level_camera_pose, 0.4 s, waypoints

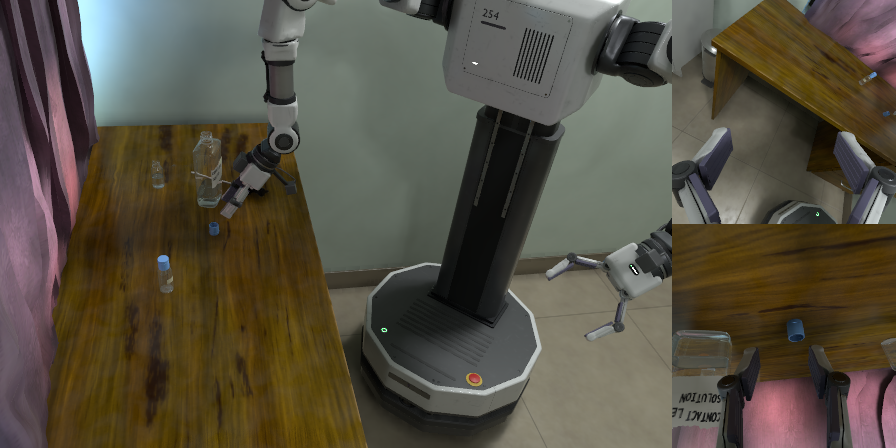R -183 837 1124, -56 82 -11, 10 -6 -99, 50. L 407 648 657, -81 55 -20, -47 -41 78, 96. Camera 906, 5 61 79, 100 -8 0
R454709531444582489510494401050 L602662414419555480453459578096

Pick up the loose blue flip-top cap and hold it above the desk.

R454709529443582489520500402050
